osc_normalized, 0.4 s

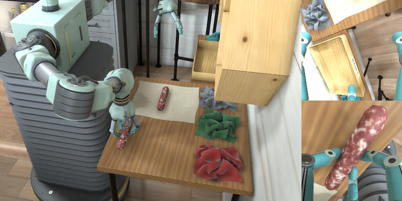R 347 -208 45, 0 0 -100, -100 -1 0, 33, tips 0 -30 146, 18 13 145, -18 13 145. L 450 317 232, 31 -24 -92, -95 -18 -27, 142, tips 0 82 147, 71 -41 147, -71 -41 147. Base. Camera 618 -999 846, -16 77 -62, 98 20 0

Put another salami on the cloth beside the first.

[0.064, 0.523, 0.065, 0.000, 0.000, 0.000, 0.74, 0.000, 0.000, 0.000, 0.000, 0.000, 0.000, 0.000, 0.000, 0.000, 0.001, 0.002, -0.001, 0.000, 0.000, 0.000, -1.00, 0.000, 0.000, 0.000, 0.000, 0.000, 0.000, 0.000, 0.000, 0.000, 0.000, 0.000, 0.000]
